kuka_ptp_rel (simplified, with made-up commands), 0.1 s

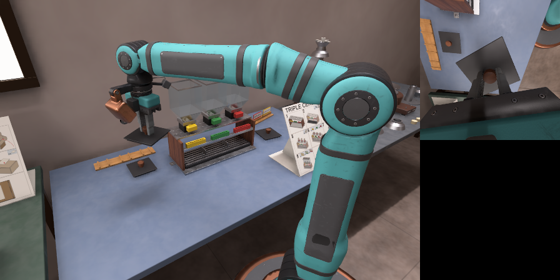R joints -17 -4 96 0 88 -78, 591 159 300, 0 0 -100, -100 -8 0, 26. Base. Camera -47 526 668, 60 -62 -50, -72 -69 -1

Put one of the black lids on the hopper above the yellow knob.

PTP_REL {A1 1.45, A2 0.50, A3 -2.70, A4 -0.04, A5 2.18, A6 0.18}
GRIP(1.3)
